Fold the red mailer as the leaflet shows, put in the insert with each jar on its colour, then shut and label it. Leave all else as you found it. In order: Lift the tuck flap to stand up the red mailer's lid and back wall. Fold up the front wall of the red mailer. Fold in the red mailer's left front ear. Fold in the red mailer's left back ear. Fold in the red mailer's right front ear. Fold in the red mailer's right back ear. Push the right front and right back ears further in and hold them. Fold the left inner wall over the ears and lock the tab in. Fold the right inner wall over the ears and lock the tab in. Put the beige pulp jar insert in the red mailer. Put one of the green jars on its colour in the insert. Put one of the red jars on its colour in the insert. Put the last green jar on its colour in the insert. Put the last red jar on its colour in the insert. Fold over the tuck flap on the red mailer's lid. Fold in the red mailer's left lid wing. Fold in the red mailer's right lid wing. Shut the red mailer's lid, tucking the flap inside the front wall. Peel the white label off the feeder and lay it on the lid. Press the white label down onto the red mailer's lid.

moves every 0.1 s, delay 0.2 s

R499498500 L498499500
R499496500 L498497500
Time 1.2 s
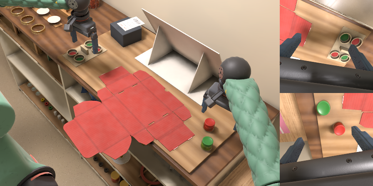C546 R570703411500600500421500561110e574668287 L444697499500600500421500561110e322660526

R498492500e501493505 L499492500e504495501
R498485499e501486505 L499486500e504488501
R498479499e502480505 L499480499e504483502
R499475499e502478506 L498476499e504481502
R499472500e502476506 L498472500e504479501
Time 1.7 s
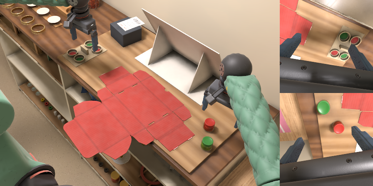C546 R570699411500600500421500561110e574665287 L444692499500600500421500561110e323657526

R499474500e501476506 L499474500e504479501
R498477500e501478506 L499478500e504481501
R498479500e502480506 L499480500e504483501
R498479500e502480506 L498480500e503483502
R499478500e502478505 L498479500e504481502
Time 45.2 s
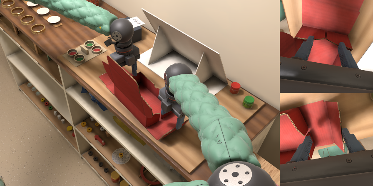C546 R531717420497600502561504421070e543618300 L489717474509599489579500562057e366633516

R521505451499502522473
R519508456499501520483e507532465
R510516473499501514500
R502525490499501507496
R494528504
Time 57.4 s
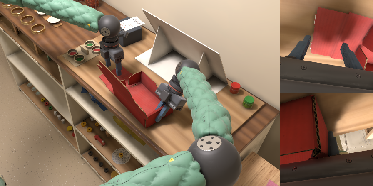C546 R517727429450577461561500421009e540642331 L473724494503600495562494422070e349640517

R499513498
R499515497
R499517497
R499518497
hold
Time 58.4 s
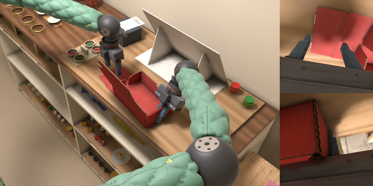C546 R517729430453580463561500421009e540642331 L473724494503600495562494422070e350640518

hold
hold
hold
hold
hold
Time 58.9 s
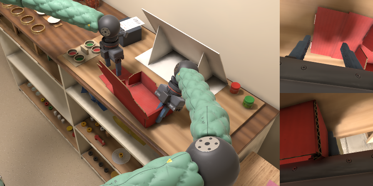C546 R517729430453580463561500421009e540642331 L473724494503600495562494422070e350640518

hold
hold
hold
hold
hold
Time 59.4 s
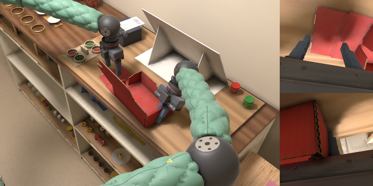C546 R517729430453580463561500421009e540642331 L473724494503600495562494422070e350640518

hold
R497513496496500506500
hold
hold
hold
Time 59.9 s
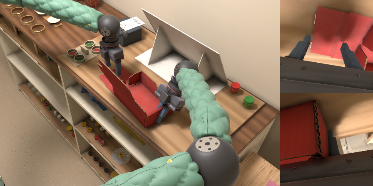C546 R517729430453581464561500421009e540642331 L473724494503600495562494422070e350640518

hold
R497505495495499505500
R497498495494498505495
R497497495
R496499495496499503500
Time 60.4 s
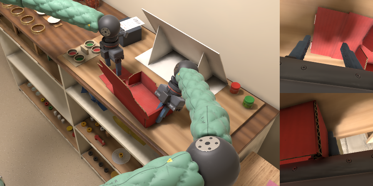C546 R518729430453580463562499421009e540642331 L473724494503600495562494422070e350640518

hold
hold
R498506497
R499510497
R500514497
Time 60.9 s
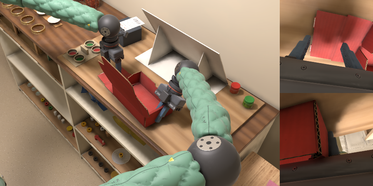C546 R517728429451578460562499421009e540642331 L473724494503600495562494422070e349640518

R500516497
R500516497
hold
hold
hold
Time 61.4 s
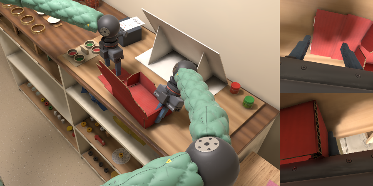C546 R517729429454581463562499421009e540642331 L472724494503600495562494422070e350640518

hold
hold
R499513496 L499508498
R498512496 L498516497500501500500
R497512496 L498517498
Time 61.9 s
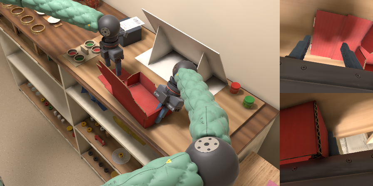C546 R517729429454581463562499421009e540642331 L473724494503600495562494422070e350640518

L499511498
L499505498
hold
L502501495
L504500493
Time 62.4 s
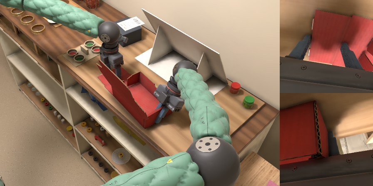C546 R517729429454581463562499421009e540642331 L472731493503600495562494421070e351643518

L503500493
hold
R497512496 L502495495499500499500
L502489495
L504482493
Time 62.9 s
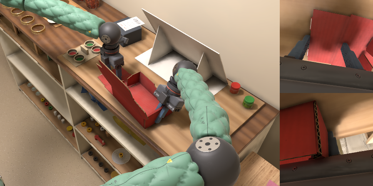C546 R517729429454581463562499421009e540642330 L473731493502600496562496421073e352643518

L506479490
L509478487499500499507
L511481484e514491498
L514485480
L514491480
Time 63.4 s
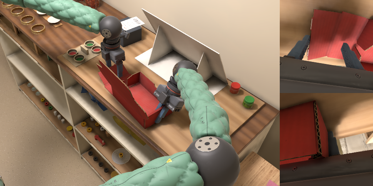C546 R517729429454581463562499422009e540642330 L475722490502600497562496422073e353640518

L509496487
L502496496
L492490508498500500500
L483484518496500501473
L471489527489499504500
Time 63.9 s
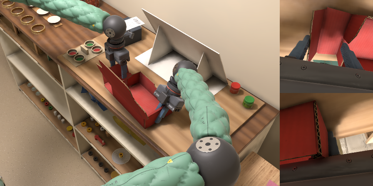C546 R517729429454581463562499422009e540642331 L479718485503600495562494422071e358637517

L462500531482498507460e466516502
L460506532480498507464e469517501
L465507528481498507476e479513500
L478516517487499505500
L492525505494500503496
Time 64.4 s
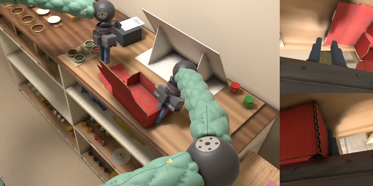C546 R517729429454581463562499422009e540642330 L461716500496595469565479427014e340643517

L504527493
L509524487
L507514489
L503503494
L506495491
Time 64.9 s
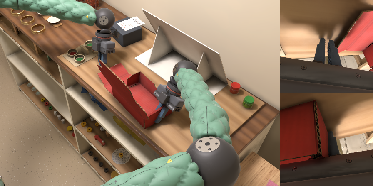C546 R517729429454581463562499422009e540642330 L459728500492592461566475429008e341648518

L513491483
L516487479e521492500
Re496517515 L518484476500500500515
L517481477500500501500
L513475482500500502527
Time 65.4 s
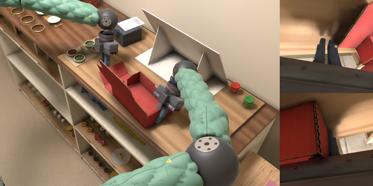C546 R517729429454581463562499421009e540642330 L464725494492592461566475429007e345646518

L511473482500500503500
L513473480500500504518
L517478475500501504500
L520486473500501504500
L521495472500501504500
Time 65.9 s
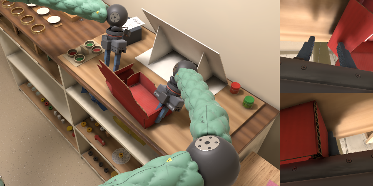C546 R517729429454581463562499421009e540641331 L472712484487591461567479428052e354640518

L520502474500501504500
L519507478500501503500e535499495
L517509483500500503500e531500495
L510506491e522500496
Le511501498
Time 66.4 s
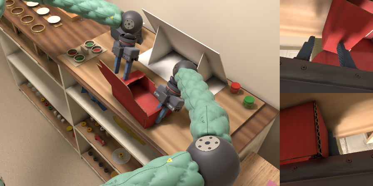C546 R517729429454581463562499421009e539641331 L483712471480590461566483427052e371637516

L500500499
hold
L500501499500500501491
L501506497498501505500
L503512495496502510490
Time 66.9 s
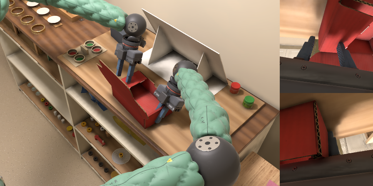C546 R517729429454581463562499422009e539641331 L485713470479590461567484427052e375636515

L503518495495503514500
L501521496496503514500
L499521498497503513500
R497512495495499505509 L499518499497503511500
L499510499
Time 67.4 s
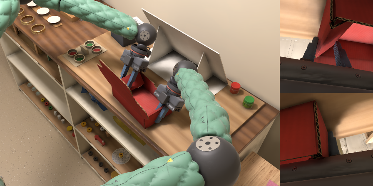C546 R517729429454581463562499422009e539641331 L486721468461581456566491426037e386640513

L499503499500500502487
L497500501501501501500
L497502502502502501481
L498503501502502502500
L498504501502502502490
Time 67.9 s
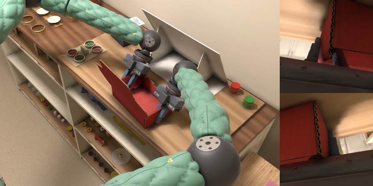C546 R517729429454581463562499422010e539641331 L485725469453576456565496424023e392643512

L498504502502502501490
L498504501502502501492
L498504500
L499504499501500500495
L499506499501501500495
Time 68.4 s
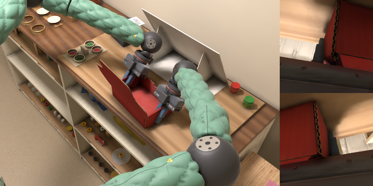C546 R517729429454581463562499422010e539641331 L484726470449576460562500421011e394642512

L499508499502502500495
hold
L499509499
L499512499
L499517499501501501500
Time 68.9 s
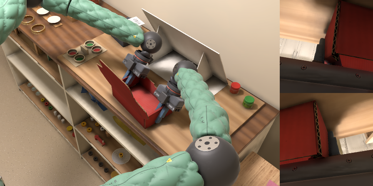C546 R517729429454581463562499422010e539642331 L484726470449576461561501421008e394642511

L499520499e511507497
L498521498
L498520498
hold
hold
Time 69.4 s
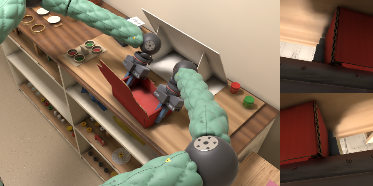C546 R517729429454580462562499422010e539642332 L484729471451579463562501421010e395642511

R497508496495500505514 L496511497498501505517
R497504496495500505520 L496507497498501505521
R497501496 L496504497
R497497496 L496499497
R497487496498499502500 L496490496499501503500
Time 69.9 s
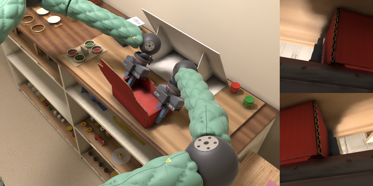C546 R517729429454580462562499422022e539642331 L484729471452580463562501421027e394642511

R497475496501500498500 L497478496501501499500
R497458496505500494500 L497460496503500494500
R501449496508500492500 L495449497504500491500e485478501
R515457496508501490500 L489456507503505488500
R534474497506503490508e498483494 L484471519500512487496
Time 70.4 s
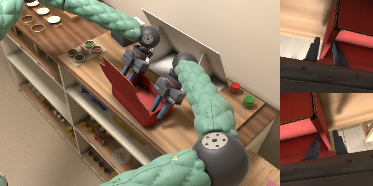C546 R517720429456582463562498422030e540634327 L484721471454582465561501421030e389638512

R551484500505504489500 L476481535497520486500
R561488500505505487513 L469485544496527485500
R567487499506505486500 L463487549497531483500e446510508
R565486499507505486505 L461489547498532483500e444512506
R563490502507505486500 L461495546499532484500e449515503
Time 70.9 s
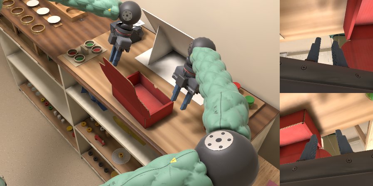C546 R540705429475594477556495418043e539621319 L472704486470592476530485406026e366634516

R564496507507506485505 L462502547501533485500e450518501
R566504514507506485500 L462510549502534486500e451521499
R564509520508505486504 L463516549503533487500e454522497
R560516524508505486500 L465521546503532489500e457520495
R558519526508506486507 L467521542504530490500
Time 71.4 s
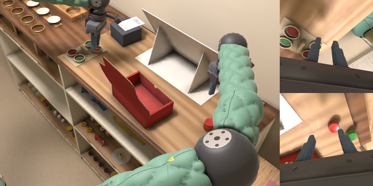C546 R574702434497600491546494412057e539619318 L451705512487599490467486406026e334642516

R556520528509505487500 L471518534505526492500
R554519527509505487500 L478513525504519494500
R545517523508504489500 L489506513503511497500
R533513517506503492500
R519507508
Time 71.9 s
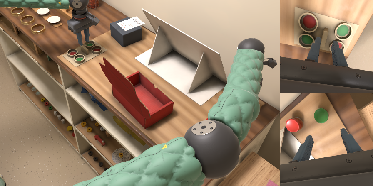C546 R603712449519598505537498407064e537631332 L436715531500600499429499430026e311652512

R505502502
hold
R498498499500500499500
L499499499
R499500499
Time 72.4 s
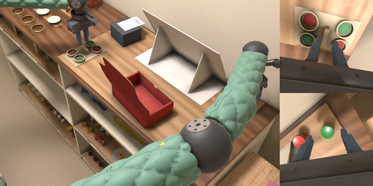C546 R610714453524597509535500406064e535637338 L436715531500600500428500431026e310652512

hold
L500499499
hold
hold
R499498498
hold
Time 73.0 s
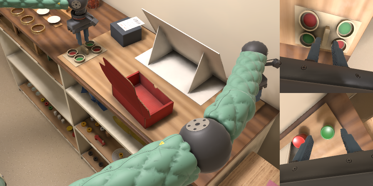C546 R610715453524597508535499406064e535637339 L436716531500600500428500431026e310652512

L499505499
L499517500
L499525500
L499528500
L499520499
L499509498
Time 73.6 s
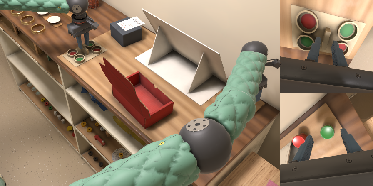C546 R610715453524597508535499406064e535637339 L436721532500600500428500431026e311653512

hold
hold
L500498499500499500482
hold
hold
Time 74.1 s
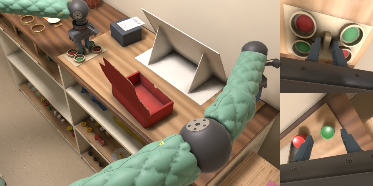C546 R610715453524597508535499406064e535637338 L435728532500600500428500431026e311654512

hold
hold
hold
L499489499
L499474499e505492501
L503459496500499500500
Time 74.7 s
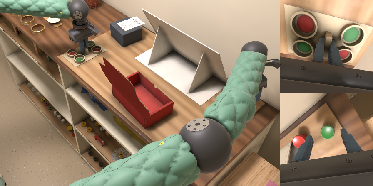C546 R610715453524597508535499406064e535637339 L435728532499600500428500430011e311654512

L511450490500495500500
L523454481500489500500
L537466471500482500500
L547476464500477500500e552478510
L550480462500476500500
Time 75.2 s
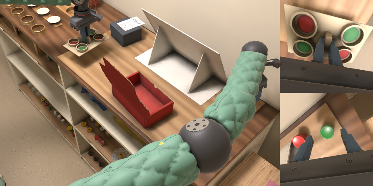C546 R610714453524597508535499406064e535637338 L442707527500600500437500422011e314650513

L549481461500475500500
L547483459500475500500
L545486455500474500500e559481501
L544491451500474499500e558483499
L541497448500473499500e557486497
